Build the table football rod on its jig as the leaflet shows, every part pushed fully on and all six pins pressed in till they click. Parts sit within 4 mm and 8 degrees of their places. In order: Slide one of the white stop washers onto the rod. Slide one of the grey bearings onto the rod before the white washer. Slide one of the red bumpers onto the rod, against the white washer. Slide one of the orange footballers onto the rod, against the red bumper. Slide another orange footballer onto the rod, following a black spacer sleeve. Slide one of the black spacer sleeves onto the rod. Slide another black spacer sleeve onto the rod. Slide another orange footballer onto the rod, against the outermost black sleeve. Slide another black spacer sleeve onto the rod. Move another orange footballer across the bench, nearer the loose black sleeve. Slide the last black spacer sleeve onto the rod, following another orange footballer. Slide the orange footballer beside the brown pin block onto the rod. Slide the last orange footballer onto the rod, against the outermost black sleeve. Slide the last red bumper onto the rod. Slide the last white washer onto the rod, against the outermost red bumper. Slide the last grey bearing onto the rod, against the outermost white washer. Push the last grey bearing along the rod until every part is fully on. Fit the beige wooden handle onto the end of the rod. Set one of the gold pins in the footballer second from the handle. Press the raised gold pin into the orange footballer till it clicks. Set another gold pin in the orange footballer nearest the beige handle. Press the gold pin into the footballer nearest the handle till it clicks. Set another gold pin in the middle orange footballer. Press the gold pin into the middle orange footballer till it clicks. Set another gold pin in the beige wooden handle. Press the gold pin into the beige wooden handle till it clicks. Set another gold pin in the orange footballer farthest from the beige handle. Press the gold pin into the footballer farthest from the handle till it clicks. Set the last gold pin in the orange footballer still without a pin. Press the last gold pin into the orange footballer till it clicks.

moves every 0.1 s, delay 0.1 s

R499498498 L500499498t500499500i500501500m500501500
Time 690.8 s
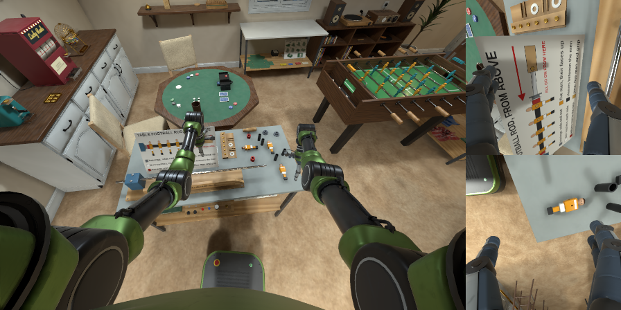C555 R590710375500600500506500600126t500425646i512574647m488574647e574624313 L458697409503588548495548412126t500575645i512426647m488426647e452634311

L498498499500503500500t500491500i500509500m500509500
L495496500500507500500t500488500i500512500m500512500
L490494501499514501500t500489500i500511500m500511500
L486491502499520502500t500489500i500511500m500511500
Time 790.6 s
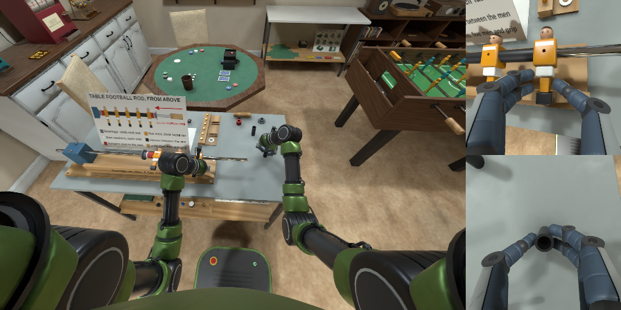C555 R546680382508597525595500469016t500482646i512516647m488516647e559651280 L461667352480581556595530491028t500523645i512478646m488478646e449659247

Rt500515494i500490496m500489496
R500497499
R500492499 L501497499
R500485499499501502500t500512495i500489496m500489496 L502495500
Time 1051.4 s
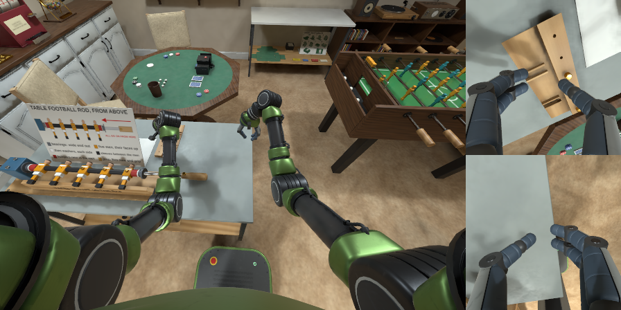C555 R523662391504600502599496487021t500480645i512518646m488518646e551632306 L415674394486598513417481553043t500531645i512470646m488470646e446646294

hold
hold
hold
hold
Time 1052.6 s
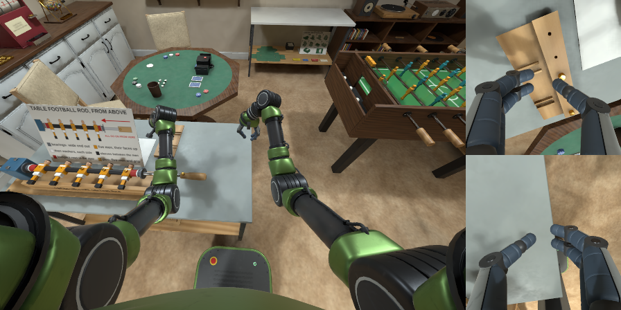C555 R522662392504600502599496487021t500480645i512518646m488518646e550632306 L410674398491599508412488545026t500522645i512478646m488479646e443642301

L477501518495487492500t500492498i500506499m500507499
L481502513496490493500t500498500i500502500m500502500
L490501507497494496500t500498500i500502500m500502500
Lt500493498i500505499m500506498
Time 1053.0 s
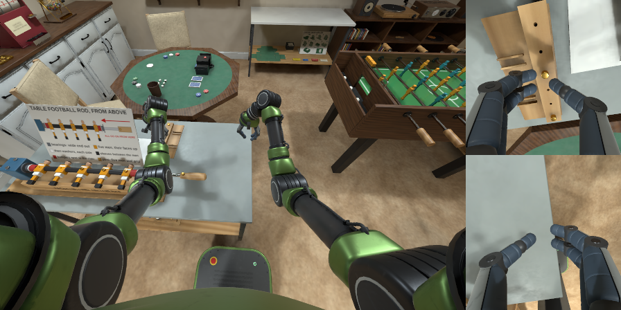C555 R522662391504600502599496487021t500480645i512518646m488518646e550632306 L402675404499600500405499532018t500517644i512482646m488483646e437632312

L500499500500499500500t500499500i500501500m500501500
L501498499t500504501i500499501m500497501
Lt500506502
hold
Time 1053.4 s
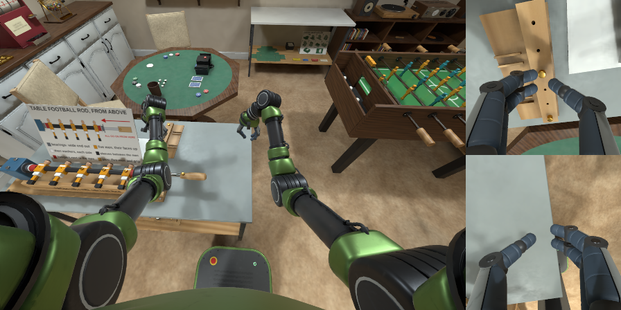C555 R522662391504600502599496487021t500480645i512518646m488518646e550632306 L401675404500600500405500531017t500517645i512483646m488484646e436629315

L501503499
L500510499
L500515499
L500516499
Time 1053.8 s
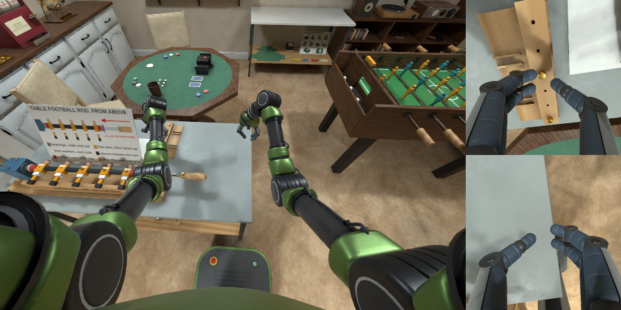C555 R522662391504600502599496487021t500480645i512518646m488518646e550632306 L402677405500600500405500531020t500519645i512482646m488482647e436630314

L501513499
L501510498
L501507498
hold
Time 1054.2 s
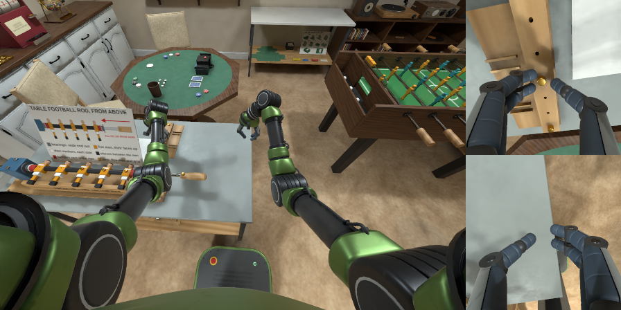C555 R522662391504600502599496487021t500480645i512518646m488518646e550632306 L401682404500600500405500531020t500519645i512482646m488482647e436630314

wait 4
L501498498
L501497497
hold
hold
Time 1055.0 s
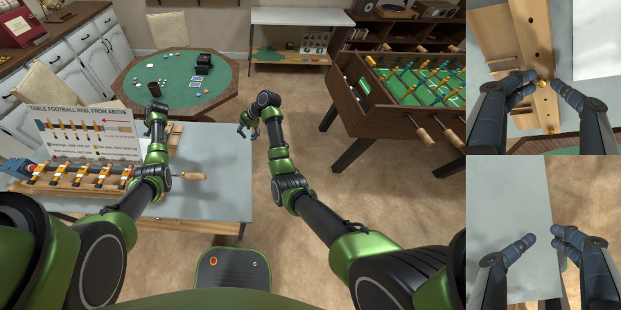C555 R522662391504600502599496487021t500480645i512518646m488518646e550632306 L402683404500600500405500531020t500519645i512482646m488482647e436630314

hold
Li500501500m500501500
L501499499t500495500i500505500m500505500
hold
Lt500495500i500505500m500505500
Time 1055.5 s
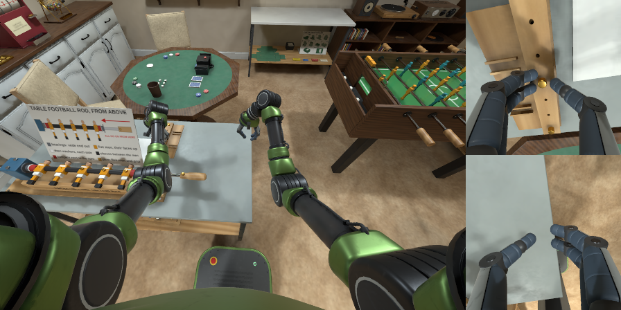C555 R522662391504600502599496487021t500480645i512518646m488518646e550632306 L402683404500600500405500531015t500517645i512485647m488484647e436631313

Lt500495500i500505500m500505500
Lt500495500i500505500m500505500
Lt500495500i500505500m500505500
Lt500501500i500505500m500500499
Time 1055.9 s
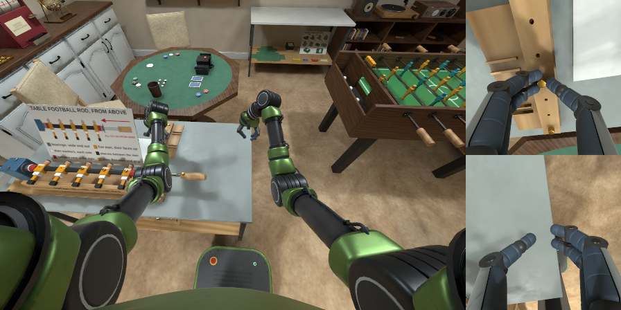C555 R522662391504600502599496487021t500480645i512518646m488518646e550632306 L402682404500600500405500531005t500512646i512490647m488488647e436631314

Lt500498499i500501500m500503499
Lt500494498i500502499m500506498
Lt500490496i500504497m500508497
Lt500489495i500506497m500510496
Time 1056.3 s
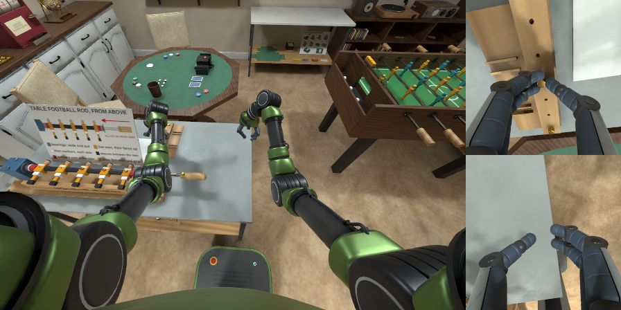C555 R522662391504600502599496487021t500480645i512518646m488518646e550632306 L402683404500600500405500531003t500511645i512493646m488489647e436631313

Lt500491496i500504498
R503500500500501500500 L501498499t500493497i500501500
R508501501500503500500 L501496499t500495498i500498501m500509496
R516502504500507500500 L501494499
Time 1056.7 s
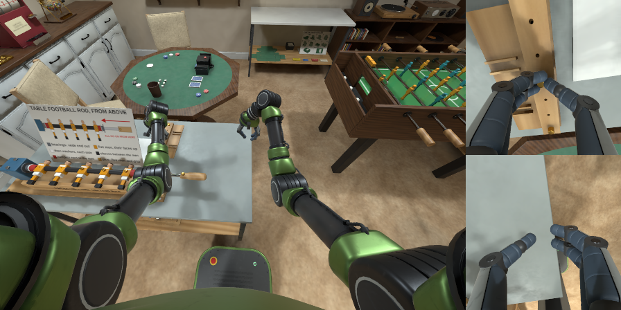C555 R522662392504600502599496487021t500480645i512518646m488518646e550632306 L402683404500600500405500531000t500509645i512497645m488488647e436631313

R524504507500510501500 L501492499
R532506511500513501500 L501490499
R539508514500516501500 L501488499
R544509516500519501500 L503483497500502500500
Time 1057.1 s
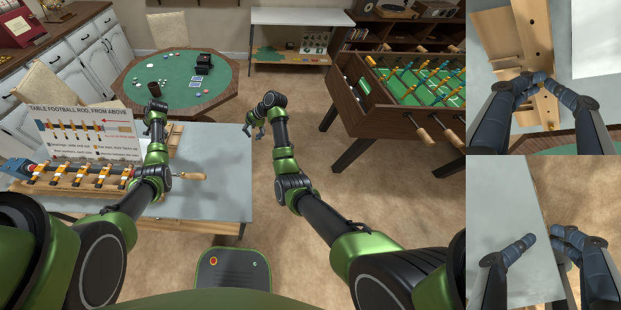C555 R530664395503600501597497475021t500480645i512518646m488518646e553633307 L402680404500600500405500531000t500509645i512496645m488488647e436631314

R546509516500520501500 L506477495500504500500
R546509516500520501500 L516468487499512500500
R546509515500520501500 L529458476498522499500
R547509515501520500500 L541453466497531498500
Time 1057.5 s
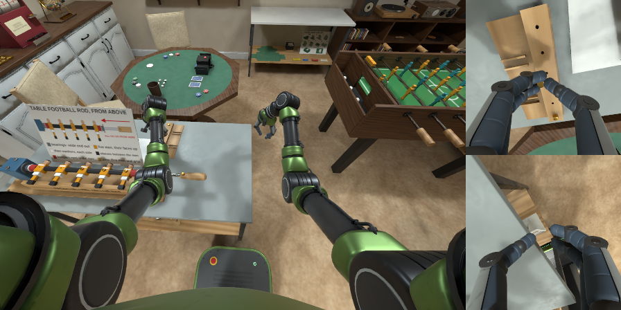C555 R545667401502600500588498453021t500480645i512518646m488518646e559632308 L405672402500600500407500538000t500509645i512496645m488488647e437632312

R547509515501520500500 L548453459497535497500t500494498m500511496
R545508514501519500500 L550457456497535497500t500493497i500500501m500512495
R543508514501518501500 L549462457497533496500t500492497i500501500
R536506512501516501500 L542469462497529496500
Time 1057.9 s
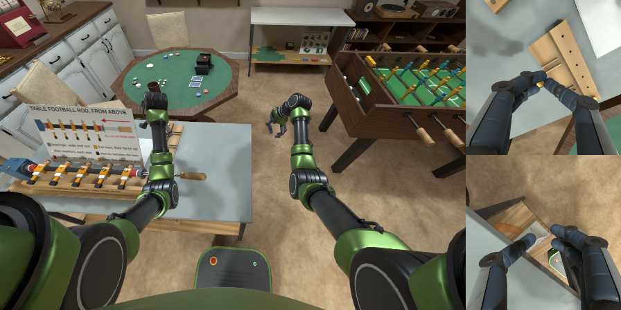C555 R561671406502600500575499434021t500480645i512518646m488518646e565630309 L420657389502600497429503570000t500509645i512496645m488488647e441640304

R529505509501513501500 L534476470498523497500m500513495
R519503506501508500500 L522485479498516498500
hold
L504497495
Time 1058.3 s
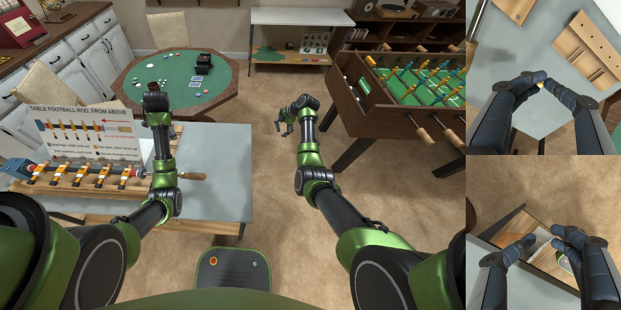C555 R570673410500600500565500424021t500480645i512518646m488518646e569628311 L431649380503600494449506586000t500509645i512496645m488488647e444644299

hold
L500499499
hold
R500499498500501500500
hold
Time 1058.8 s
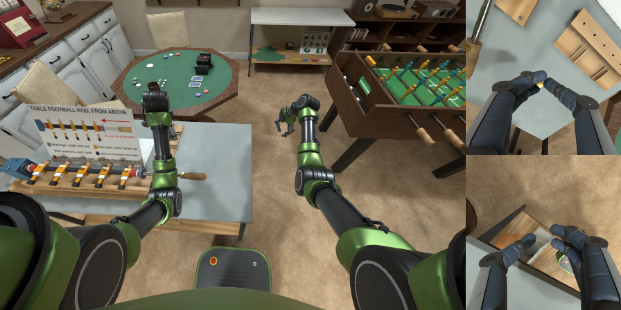C555 R570673410501600500565500424021t500480645i512518646m488518646e569628311 L431649379504600493450508587000t500509645i512496645m488488647e444644299

R500499499 B500504504
B500516513
B500532526
Li500499500 B500546537
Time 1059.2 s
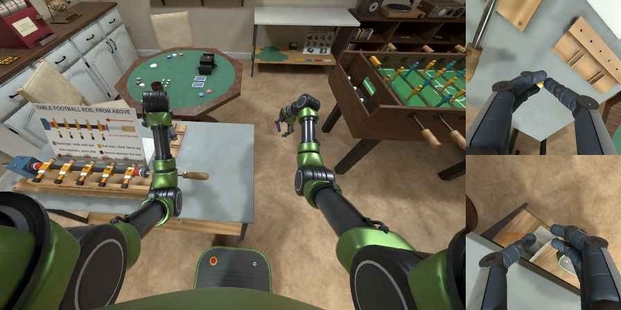C555 R569673410500600500565500424021t500481645i512518646m488518646e569628310 L430649379503600493450507586000t500509645i512496645m488488647e444644299

B499556545
B499561549
B499560548
B499553543
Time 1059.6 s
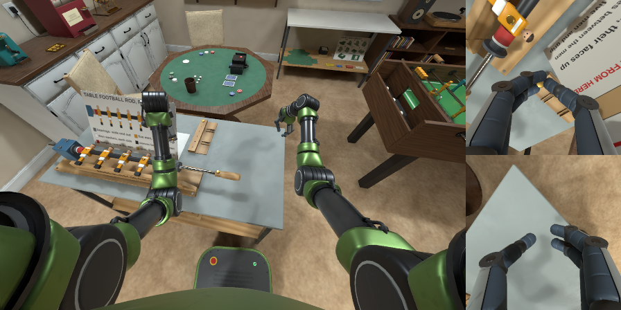C555 R570673410501600500565499424021t500481645i512518646m488518646e575628309 L431650379504600493450508586000t500509645i512496645m488488647e450644299

B499542534
B500527523
hold
hold
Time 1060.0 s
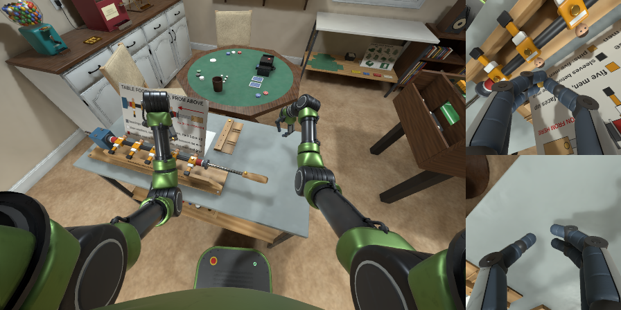C555 R572672410501600500564499424021t500481645i512518646m488518646e573628311 L433649379504600493450508587000t500509645i512496645m488488647e448644299

hold
hold
hold
Lt500493497m500514494
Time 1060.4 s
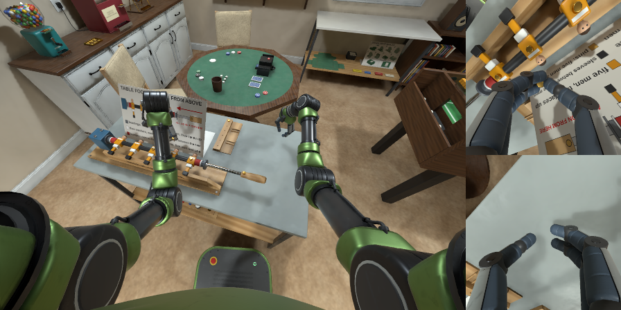C555 R570673410500600500565500424021t500481645i512518646m488518646e568628311 L431649379503600493450507587000t500509645i512496645m488488647e443644299

hold
hold
hold
B501501501
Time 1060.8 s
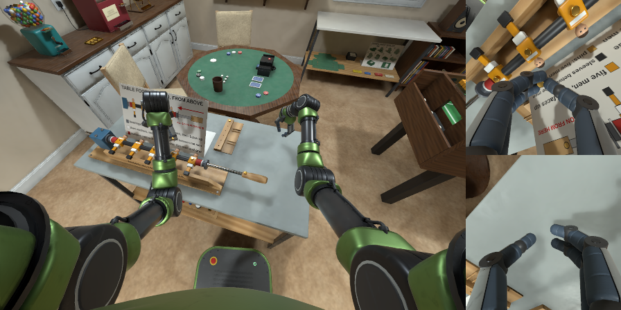C555 R570673410501600500565500424021t500481645i512518646m488518646e569628311 L432649379504600493450508586000t500509645i512496645m488488647e445644299

B504509508
B510522521
B516536534
B521547544
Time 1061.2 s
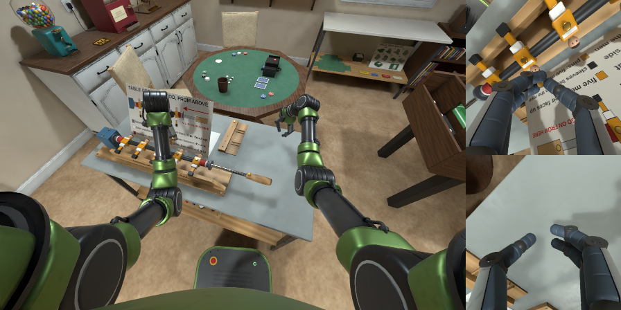C555 R569673411500600500565501424021t500481645i512518646m488518646e569628311 L430648380503600494450507587000t500509645i512496645m488488647e444644300

B524555550
Li500498501 B524556551
B522551548
B518542540
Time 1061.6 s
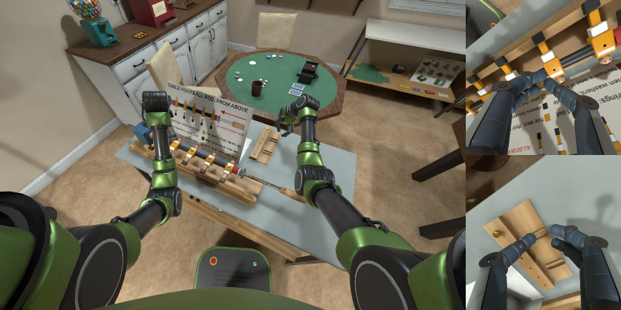C555 R571673409501600500565499424021t500481645i512518646m488518646e574627307 L432650379504600493450508586000t500509645i512496645m488488647e449644297

B513530528
B507515514
hold
hold
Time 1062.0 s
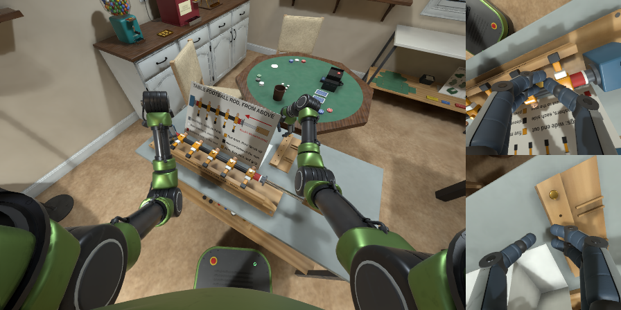C555 R572673409501600500564499424021t500481645i512518646m488518646e572628310 L433650378504600493450508587000t500509645i512495645m488488647e447644298

hold
hold
hold
hold
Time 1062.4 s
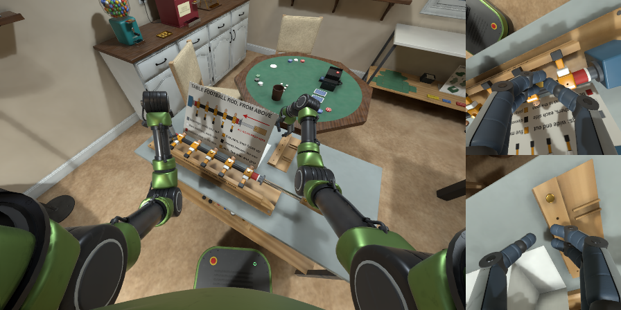C555 R570673410501600500565500424021t500481645i512518646m488518646e569628311 L431649379503600493450508587000t500509645i512495645m488488647e444644299

hold
hold
R506500500500502500500 L502501506
R512500503500505500500 L501505514
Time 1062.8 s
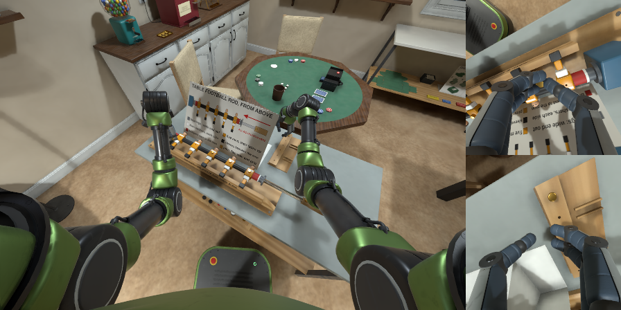C555 R570673410501600500565500424021t500481645i512518646m488518646e569628311 L431649379504600493450508586000t500509645i512495645m488488647e444644299

R522502508500509500500 L502510528
R529504510500512501500 L503514537
R530505510500513501500 L503514539
R527505508501511501500 L503512534
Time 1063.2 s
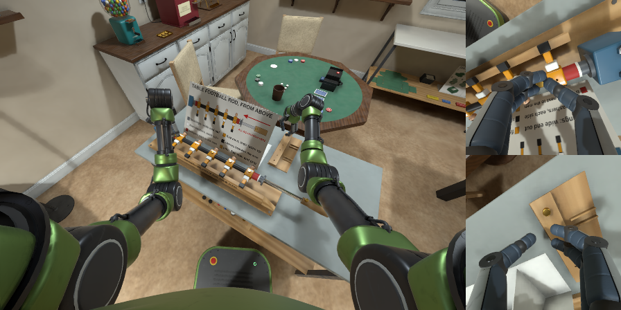C555 R578674413500600500556500417021t500481645i512518646m488518646e572625313 L432653389504600493450508586000t500509645i512495645m488488647e445641303

R516504505501507500500 L502507521
R508501502
hold
hold
